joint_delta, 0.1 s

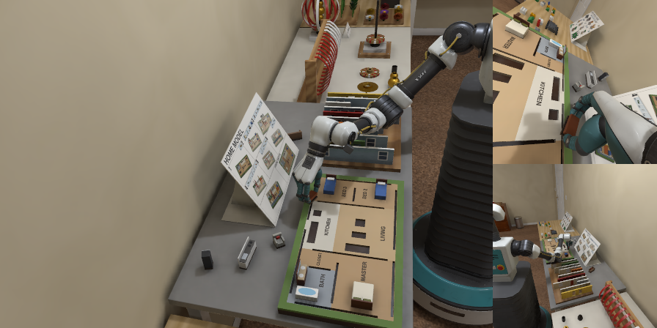R joints 33 33 78 27 -73 4, 579 -480 82, 0 1 -100, 98 -19 0, 36, tips 15 20 124, 24 72 125, 7 72 125, -10 42 56, -22 41 51. Torso joints 331. Base. Camera 1531 -23 1078, -63 -46 -62, -51 85 -12

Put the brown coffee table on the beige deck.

R523431492361480605485t502523494i499488497m499488496r500500501l501500501 B500500500
